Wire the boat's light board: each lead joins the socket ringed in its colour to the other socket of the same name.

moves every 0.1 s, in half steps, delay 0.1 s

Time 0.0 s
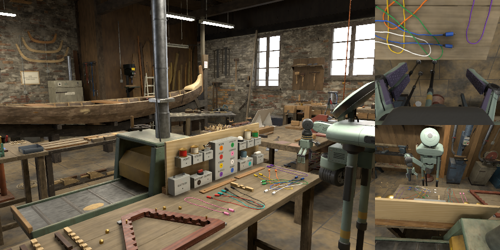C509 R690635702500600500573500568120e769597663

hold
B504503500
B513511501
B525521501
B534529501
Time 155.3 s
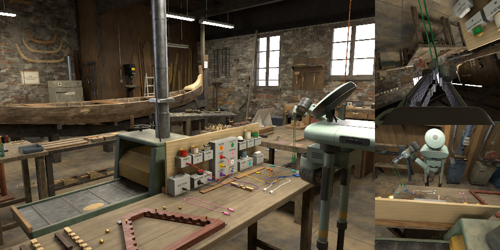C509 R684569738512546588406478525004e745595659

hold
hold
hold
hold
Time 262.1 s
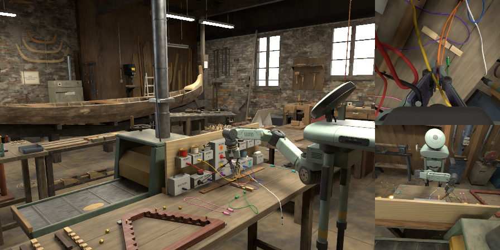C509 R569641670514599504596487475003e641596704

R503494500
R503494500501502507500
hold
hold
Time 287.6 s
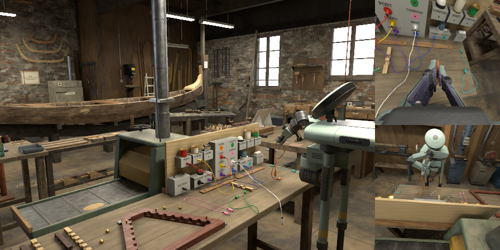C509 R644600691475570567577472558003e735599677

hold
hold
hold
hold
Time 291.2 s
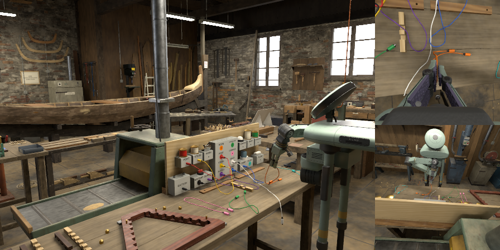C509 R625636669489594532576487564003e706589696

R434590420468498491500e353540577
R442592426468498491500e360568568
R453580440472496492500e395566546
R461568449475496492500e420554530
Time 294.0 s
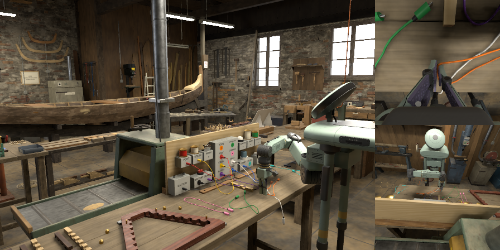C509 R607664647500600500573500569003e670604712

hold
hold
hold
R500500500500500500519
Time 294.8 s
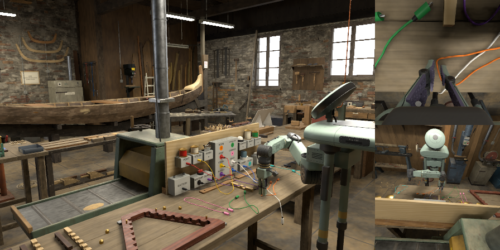C509 R607664647500600500573500569018e670604712

hold
R500492500500500500523
R500472500
R500446500
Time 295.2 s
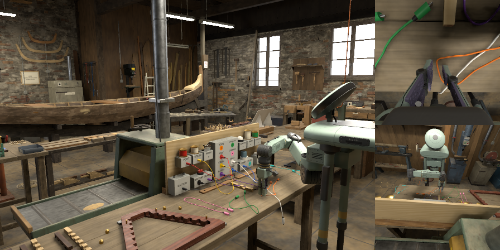C509 R607664647500600500573500569022e670604712

R500418500
R500404503
R502408506500502500500
R510436518500508500500
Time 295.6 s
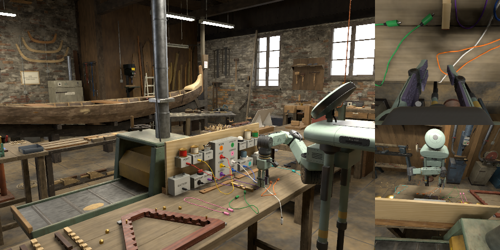C509 R607646647499600500573501569045e672597709

R522474541504522502500e557492493
R536502569507538502500e591506493
R547516591510556505500e618514483
R555518606512568505500
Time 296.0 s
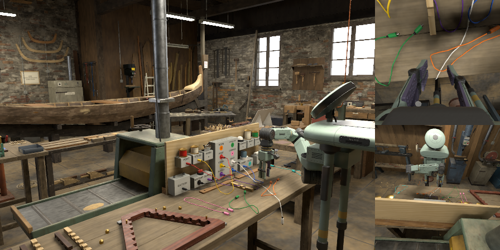C509 R613641658498600503585500553045e689598707

R557518612517574504500
R560522612518576503500
R556530608517574501500
R555540603516570500500
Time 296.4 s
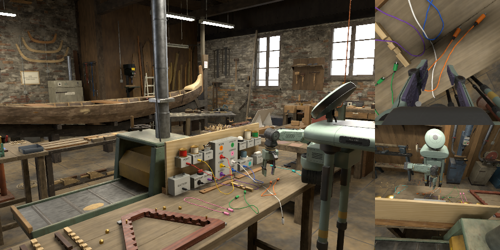C509 R625645681499599515600500502045e712600699

R543550584513556497500e542496472
R530552556510538496500
R515540529506522498500
R505522512
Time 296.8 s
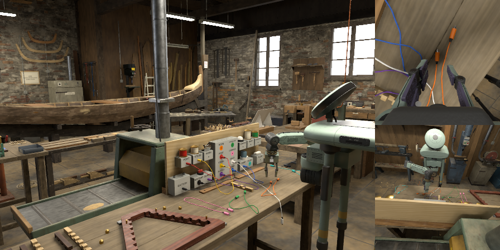C509 R633654696507598520595500468045e718601695

R500508503503502500500
hold
hold
hold
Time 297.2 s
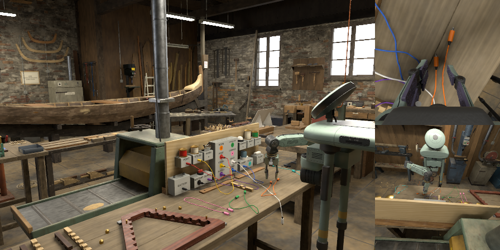C509 R633657697508597522593500464045e718601695

hold
hold
hold
hold
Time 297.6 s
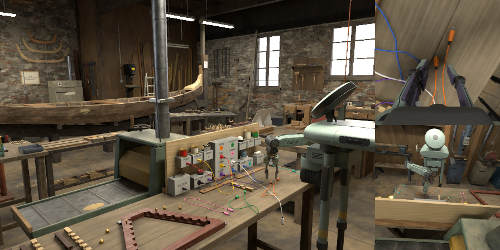C509 R633657697508597522593500464045e718601695

hold
hold
hold
R500502500500500500479
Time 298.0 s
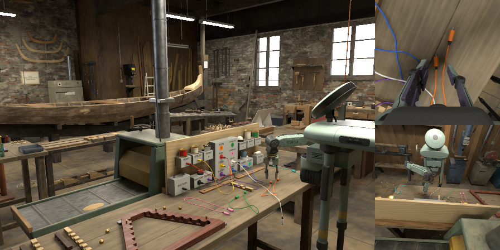C509 R633657697508597522593500464045e718601695

hold
R500500500
hold
hold
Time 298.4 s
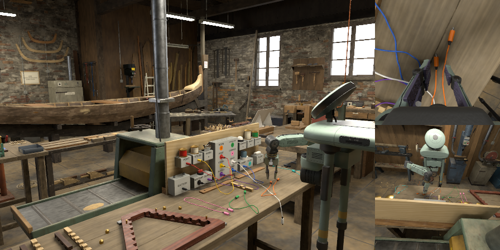C509 R633657697508597522593500464025e718601695

hold
R500504500
R498518501
R496532501
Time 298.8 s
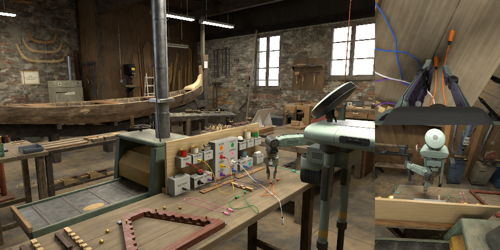C509 R633658697508597522593500464024e718601695

R496542501
R496540501
R497528500
R500516500
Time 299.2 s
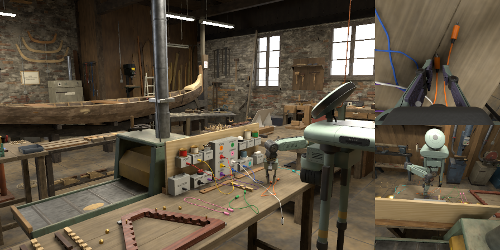C509 R632666697508597522593500464024e717605698

hold
R500504500499500498484
hold
hold
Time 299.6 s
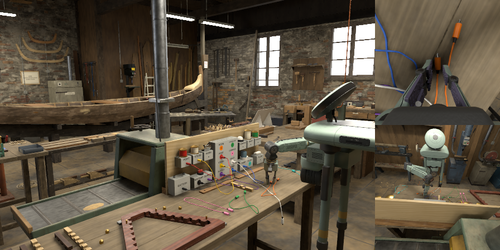C509 R632667697508597522593500464024e717605698

hold
hold
hold
hold
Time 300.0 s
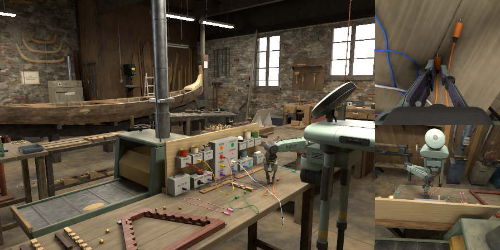C509 R632667697508597521593500464013e717605698

hold
R503482500
R503456500e504476489
R500420500e503462485
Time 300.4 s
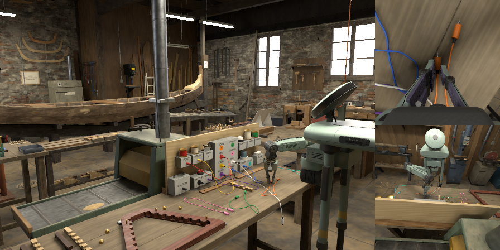C509 R632665697509597521593500464013e717605698

R494394500500498500500e497456484
R479386503500492500500e478454493
R457392503500482500500e456456507
R429414503500466500500e430466523
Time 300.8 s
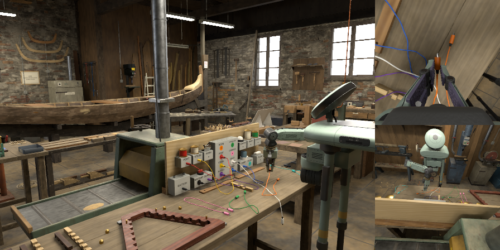C509 R630643698507597522595500468013e715596695

R403432504502450499500e412476533
R389442506502440499500e402484537
R383444506501434502500e400492534
R386446506501434502500e404496527
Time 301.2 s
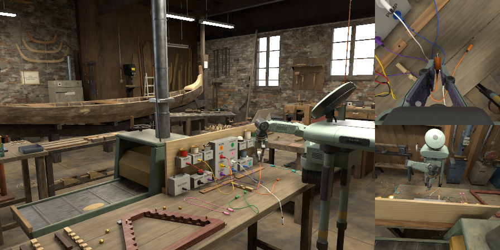C509 R609628698500597523600499504013e698591701

R385448507501434502500e402498521
R375448518501434502500e395500516
R370452530501438502500e393502511
R379462544503450503500e398502504
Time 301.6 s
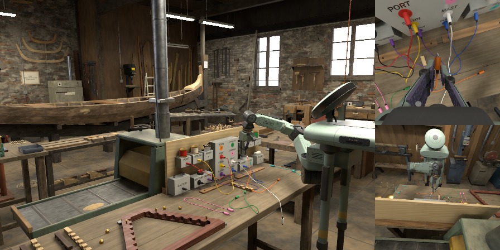C509 R581616702488597519584499554013e670590706

R394472549503464503500e411502498
R429484543503480503500e441504496
R461496528e470502496
R485500516501498502500
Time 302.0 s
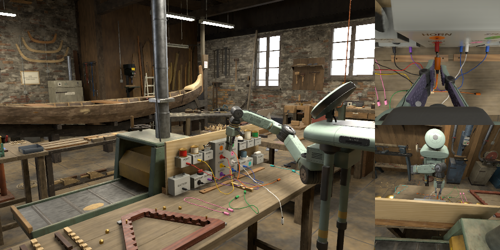C509 R565612710484597517573500568013e657590705

hold
hold
hold
hold
hold
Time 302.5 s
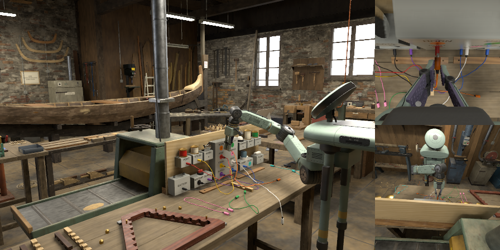C509 R564612711484597518573500568013e656590705

R497500503500498500500
R494500508
R488500513500496500500
R485500516498494501500
R486500515
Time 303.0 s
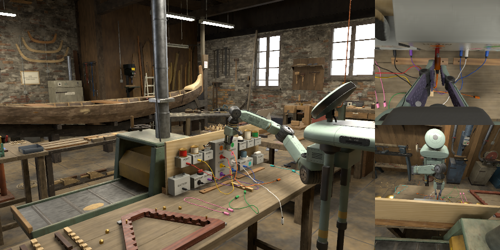C509 R563612713484597517572500569013e655590705

R488500513
R489500512
R489500512503500500500
R487502516505500503500
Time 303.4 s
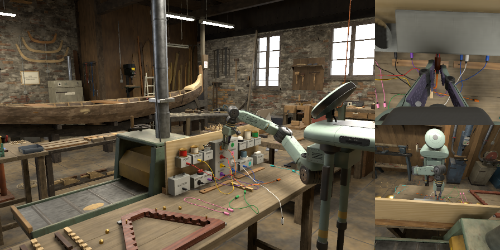C509 R560612715483597516571501571013e652591705

R487502519505500506500
R487502519505500506500
R487502519
R487504519
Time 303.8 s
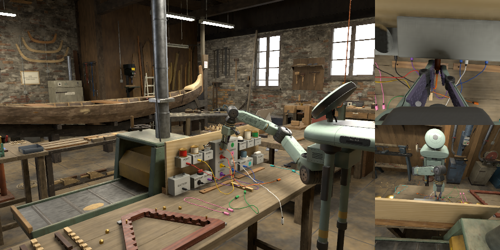C509 R559612717482597517570500571013e651592705

R490504516
R497502508501502502500
R501500502499502498500
hold
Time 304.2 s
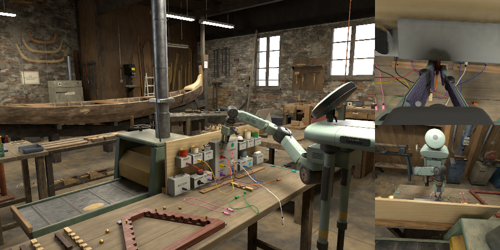C509 R558612717482597517570500572013e651592705

R501500502
hold
hold
R501500502499502498510
R501500502499502498506
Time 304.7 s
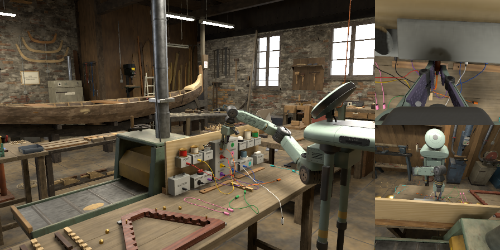C509 R558612717483597517570500571013e650592705

hold
hold
R502490496501500502526e502488496
R505472493e502480490
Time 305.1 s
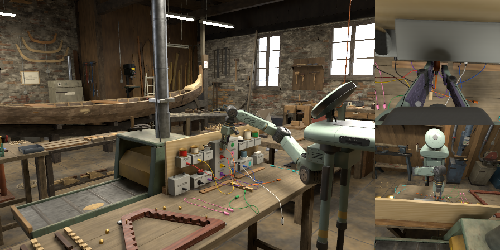C509 R559612717483597516571500571019e650591705

R518462481500502500500e509476489
R537468463500508500500e527480495
R561484442500520500500e552480500
R588502427500538500500e574482500
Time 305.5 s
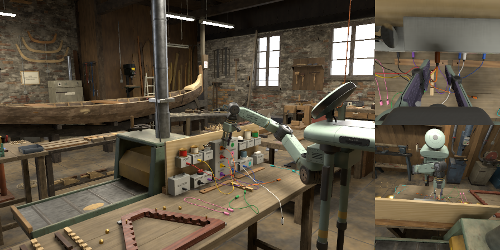C509 R564605711484597517574500568043e657586703

R612522427499556498500e592484497
R629542439499572498500e608488494
R635558460499580498500e613492490
R629570484497582500500e609498485
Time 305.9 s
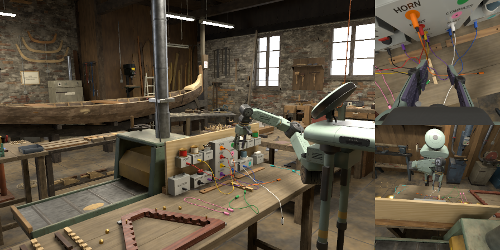C509 R584609699490597523592500538045e672584703

R615574504496580498500e598504482
R605574518496582498500e587506478
R601574522497582500500e579516482
R596572523499580498500e570536495
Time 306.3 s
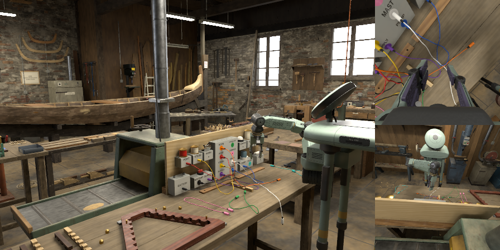C509 R609624698504597523598501480045e694584699

R598574521499580498500e570538490
R593572522499578498500e572530480
R585564519499570498500e565532481
R566546515500554500500
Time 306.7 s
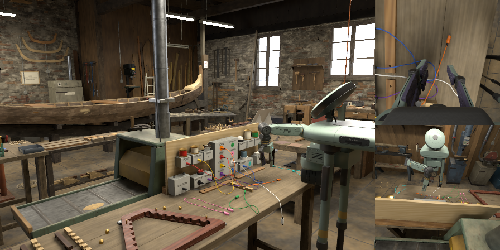C509 R632642703517597515566500425045e713593695

R543532510500536500500
R522516504502518499500
R506504500500506497500
hold
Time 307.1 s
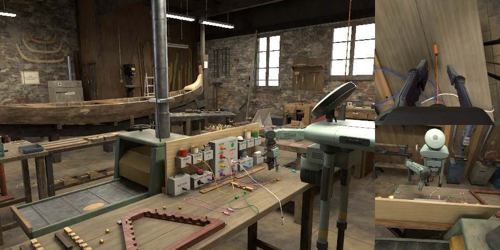C509 R640647705520597511548501412045e717595693

R500500500500500500500
R500500500
hold
hold
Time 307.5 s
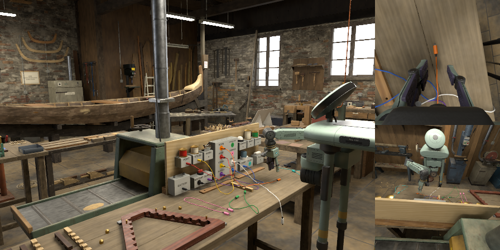C509 R640647705521597511547500412045e717595693

R507512505500496500485
R513526510500494500500
R523542517498490501500
R527552522498488501500
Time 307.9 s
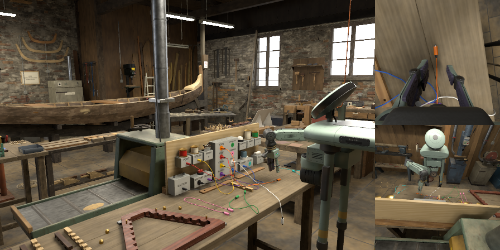C509 R642651707520597512550500413035e720599692

R527560522500488500500
R522554516500490500500
R513544510
R505534503
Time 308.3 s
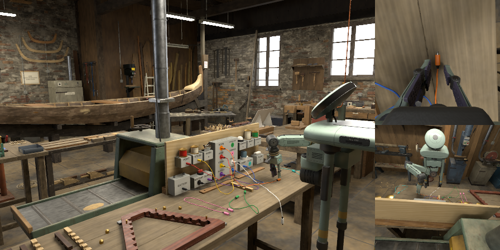C509 R647663710519597513557500418030e725607692

R500524500
R500516500
hold
hold
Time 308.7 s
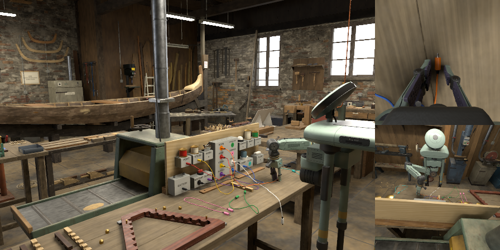C509 R647667711519597513557500418030e725609692

hold
R500504500500498500478
hold
R500504500499500498500
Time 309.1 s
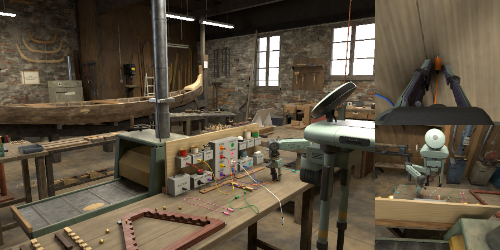C509 R647667711518597514557501418027e726609692

hold
hold
R502502499
hold
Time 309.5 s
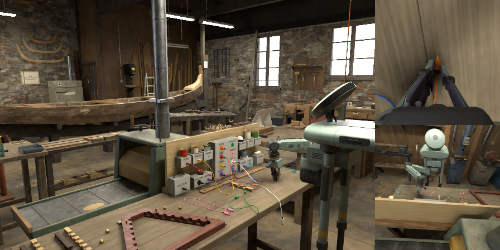C509 R647667711518597513557500418013e725609692

hold
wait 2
R495474494e493478498
R485448486
R471432475
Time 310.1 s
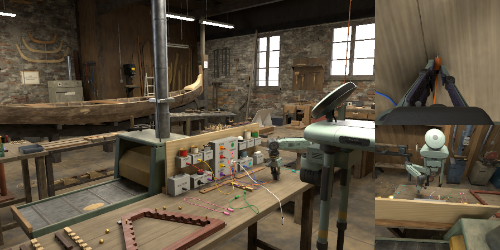C509 R646662710519597513557500418013e724605692

R459434464
R448436458
R444438453
R443436452
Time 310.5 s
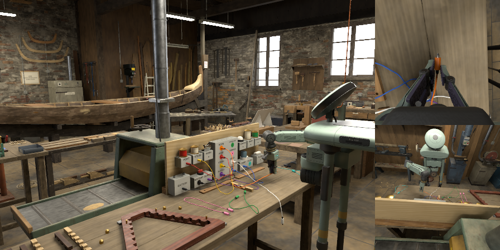C509 R636648701519597513557500418013e714596695

R441436453e437444507
R435442456e428458515
R429450458e422468517
R423460463e414472516
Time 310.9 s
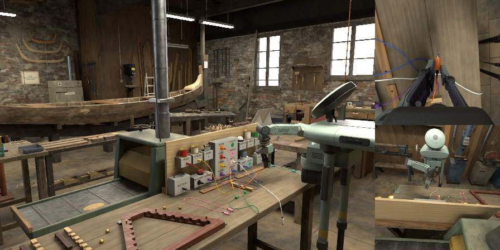C509 R624637692519597513557500418013e703588697

R417466466e407478517
R410468466
R410472469
R409472468
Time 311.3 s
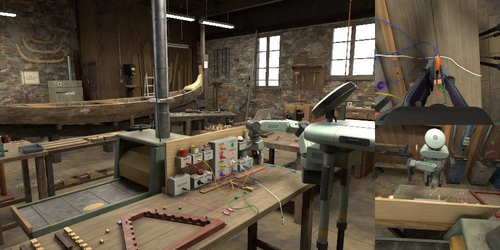C509 R606629685520597512557499418013e684582700

R410472469e405486494
R411472471501498502500e402498497
R413474472501494502500e404504493
R418480478501482502500
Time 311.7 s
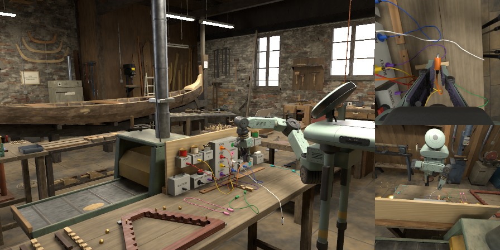C509 R587623679519597513558499418013e662579699

R424484489501468502500
R433492502500448500500
R438498511500432500500
R441502514501424502500
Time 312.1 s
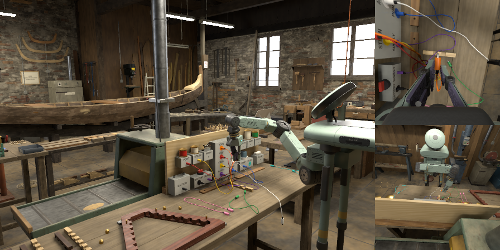C509 R570620677514597519582499443013e643583697

R442500516501420502500e470524505
R442500516501420502500e477520504
R442500516501420502500e478522505
R444502514500422500500e480526507
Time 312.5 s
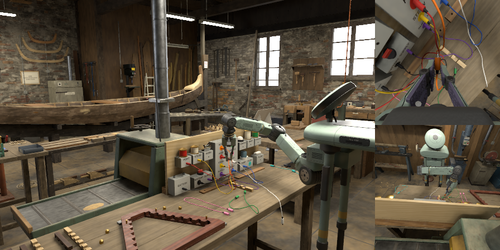C509 R558621680501597523600500497013e637588698

R443502517500422500500e481526506
R445502519501422502500e485526507
R452500521501426502500e488526508
R460500524501440502500e491522508
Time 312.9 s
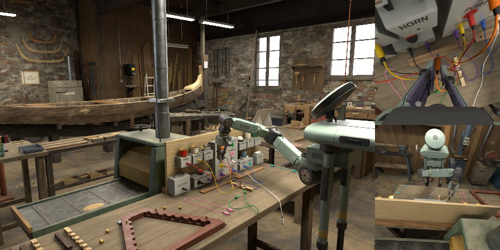C509 R547621684490597521589499545013e634592699

R467500526500456500500e493516504
R476500521500474500500
R488500513
R495500507501498502500
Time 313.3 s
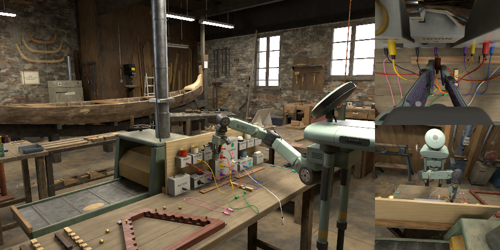C509 R541621688485597518573499568013e632595700

R498500501
hold
hold
hold
